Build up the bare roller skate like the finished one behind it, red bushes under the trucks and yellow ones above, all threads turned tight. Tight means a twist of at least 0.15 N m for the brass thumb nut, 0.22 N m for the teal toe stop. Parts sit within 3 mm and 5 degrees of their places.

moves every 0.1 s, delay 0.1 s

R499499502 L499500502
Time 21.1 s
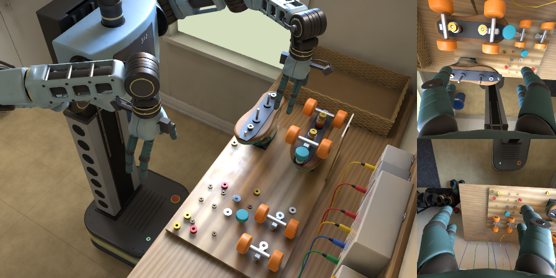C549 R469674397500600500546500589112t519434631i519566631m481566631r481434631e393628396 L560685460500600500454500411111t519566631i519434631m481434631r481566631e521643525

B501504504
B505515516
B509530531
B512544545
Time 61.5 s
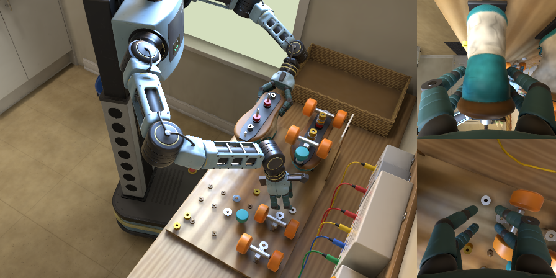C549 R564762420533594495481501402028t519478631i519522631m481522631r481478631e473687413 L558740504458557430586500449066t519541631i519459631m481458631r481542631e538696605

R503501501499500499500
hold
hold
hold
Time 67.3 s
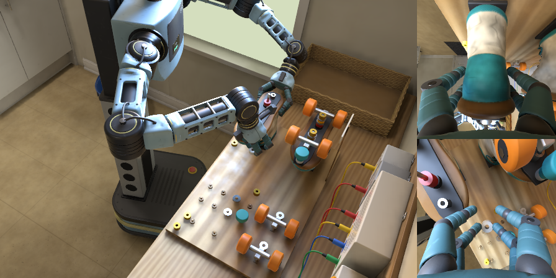C549 R539723448529594520558499418030t519477631i519523631m481519633r481483633e452674409 L558740504458557430586500449066t519541631i519459631m481458631r481542631e538696605

R487485535501483500500
R493497521501491500500
R496503511
R498504504
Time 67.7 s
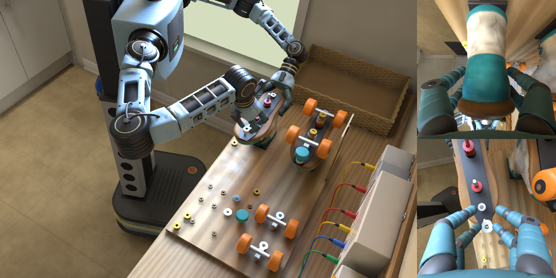C549 R534715461523594526575499434030t519477631i519523631m481519633r481483633e456674409 L558740504458557430586500449066t519541631i519459631m481458631r481542631e538696605

hold
hold
hold
hold
hold
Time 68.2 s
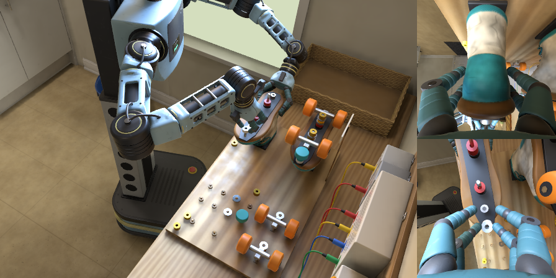C549 R534717462523594527576500435030t519477631i519523631m481519633r481483633e456674409 L558740504458557430586500449066t519541631i519459631m481458631r481542631e538696605

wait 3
R499501501
R499503501
R499505500
R499505501
R499504501
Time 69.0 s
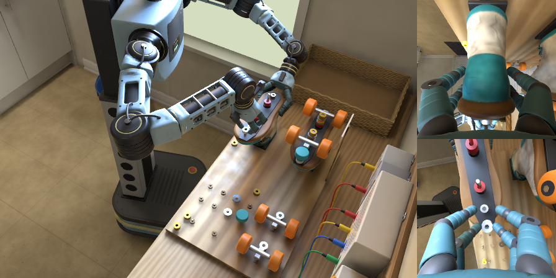C549 R534718462523594527576500435030t519477631i519523631m481519633r481483633e455674409 L558740504458557430586500449066t519541631i519459631m481458631r481542631e538696605

R499503501
R499502501
hold
hold
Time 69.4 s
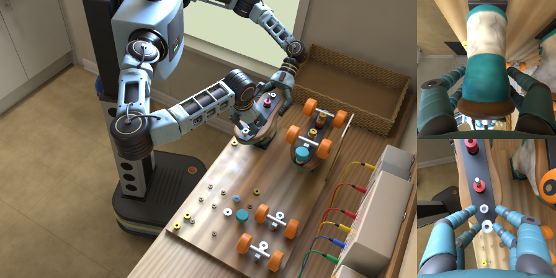C549 R534719462523594527576500435030t519477631i519523631m481519633r481483633e455674409 L558740504458557430586500449066t519541631i519459631m481458631r481542631e538696605

hold
R499505501
R499510501
R499511501
R499509501
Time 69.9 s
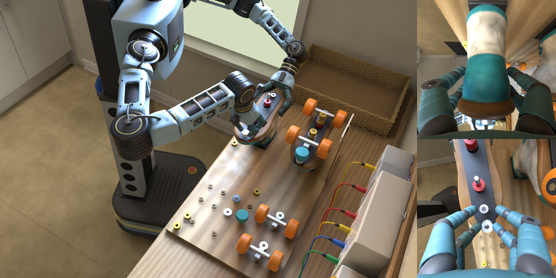C549 R534721462523594527576500435030t519477631i519523631m481519633r481483633e455675409 L558740504458557430586500449066t519541631i519459631m481458631r481542631e538696605

hold
hold
hold
hold
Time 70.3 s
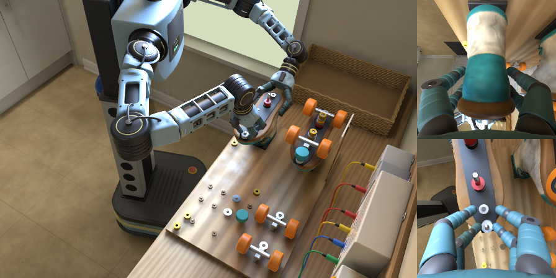C549 R534723462523594527576500435030t519477631i519523631m481519633r481483633e455675409 L558740504458557430586500449066t519541631i519459631m481458631r481542631e538696605

Rm500497499r500503499
Rm500501500r500501500
Rt500498500i500502500m500502500r500498500
Rt500495500i500505500m500504500r500495500
Rt500492500i500508500m500513498r500486498
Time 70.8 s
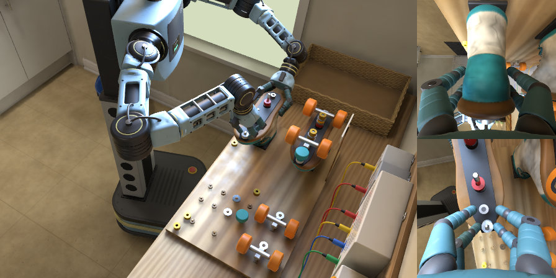C549 R534723462523594527576500435032t519476631i519524631m481520633r481482634e455675409 L558740504458557430586500449066t519541631i519459631m481458631r481542631e538696605

Rt500497500i500504500m500510498
Ri500501500m500506498r500493498
Rm500500499
Rr500501499
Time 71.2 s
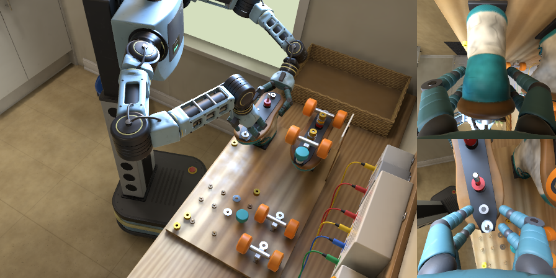C549 R534723462523594527576500435040t519472631i519528631m481529631r481471631e455675409 L558740504458557430586500449066t519541631i519459631m481458631r481542631e538696605

hold
R500497501m500499500
R499493501
R499484499499500500500
R499472494498501501500
R498476481497505502500
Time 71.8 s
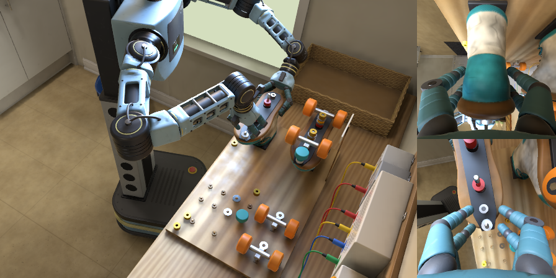C549 R534721462523594527576500435040t519472631i519528631m481529631r481472631e455675409 L558740504458557430586500449066t519541631i519459631m481458631r481542631e538696605

R497494462496509505500
R495518447494514507500
R495534440492516509500
R495543441491518509500
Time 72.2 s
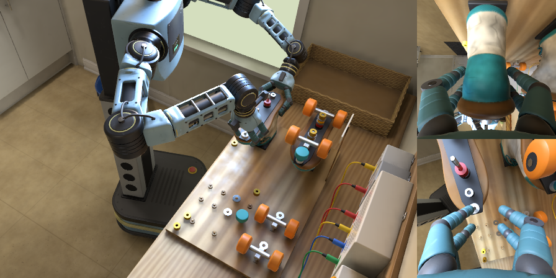C549 R533718451520596521570501429040t519472631i519528631m481528631r481472631e452673409 L558740504458557430586500449066t519541631i519459631m481458631r481542631e538696605

R495547443491519510500
R495550445492520511500
R495551446492520511500
R496550450493518511500
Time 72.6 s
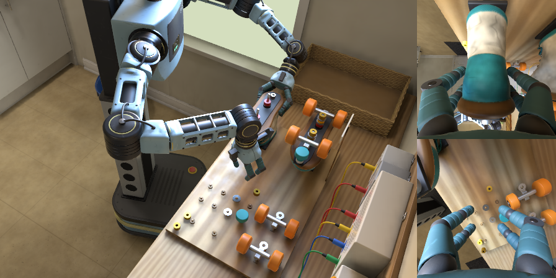C549 R531735428511599508551501414040t519472631i519528631m481528631r481472631e450674409 L558740504458557430586500449066t519541631i519459631m481458631r481542631e538696605

R496547454494515509500
R496540463496511507500e514506500
R497530473497507504500e511505501
R498518484
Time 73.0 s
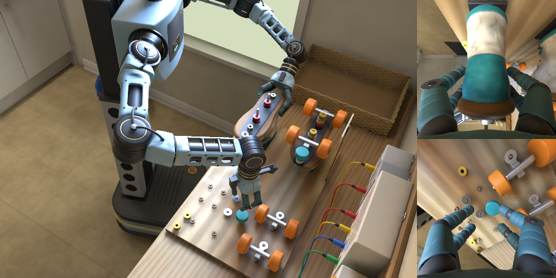C549 R530751413500600502535501406040t519472631i519528631m481528631r481472631e454678409 L558740504458557430586500449066t519541631i519459631m481458631r481542631e538696605

hold
R499503498
R499500501499500500500
hold
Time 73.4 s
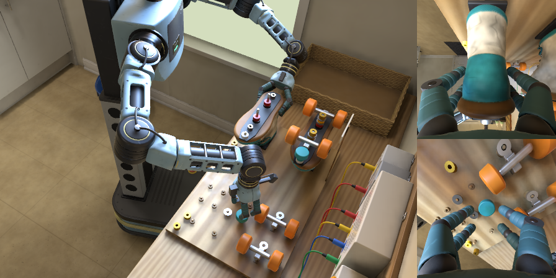C549 R530754410500600500534501406040t519472631i519528631m481528631r481472631e456678409 L558740504458557430586500449066t519541631i519459631m481458631r481542631e538696605

hold
R500499501
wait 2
R499499501
hold
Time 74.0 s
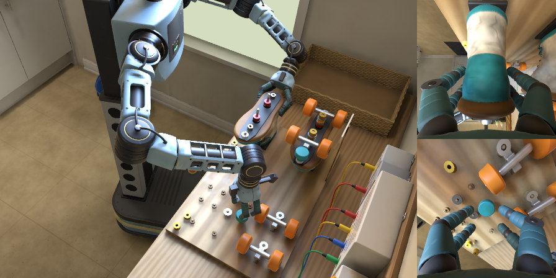C549 R530754410499600500534500406040t519472631i519528631m481528631r481472631e456679409 L558740504458557430586500449066t519541631i519459631m481458631r481542631e538696605

hold
R499510501
R499520501500501499500
R499528501
R499528500
R499523501
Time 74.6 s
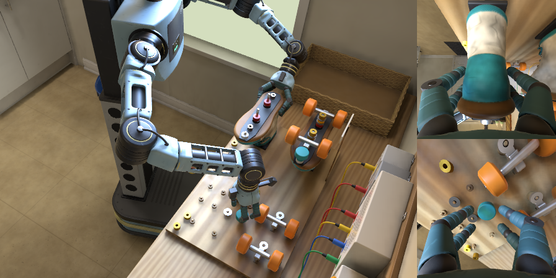C549 R530760410500600500533500406040t519472631i519528631m481528631r481472631e457680409 L558740504458557430586500449066t519541631i519459631m481458631r481542631e538696605

R499516501
R499508501
hold
hold
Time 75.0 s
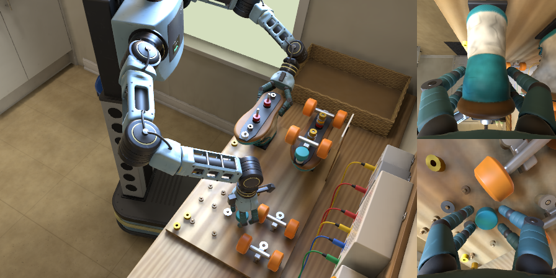C549 R530766410500600500533500405040t519472631i519528631m481528631r481472631e458682409 L558740504458557430586500449066t519541631i519459631m481458631r481542631e538696605

hold
Rt500505500i500495500m500495500r500505500
hold
Rt500505500i500495500m500495500
Rt500505500i500495500m500495500r500505500
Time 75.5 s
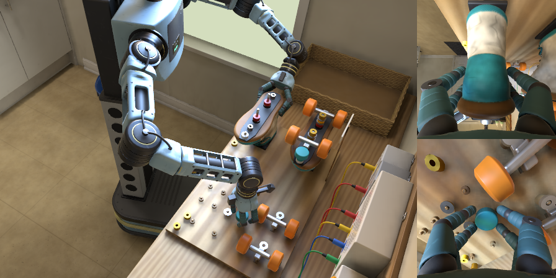C549 R530766410500600500533500405032t519476631i519524631m481525631r481475631e459682409 L558740504458557430586500449066t519541631i519459631m481458631r481542631e538696605

Rt500505500i500495500m500495500r500505500
Rt500505500i500495500m500495500
Rt500505500i500495500m500495500r500505500
Rt500501500i500499500m500495500r500504500
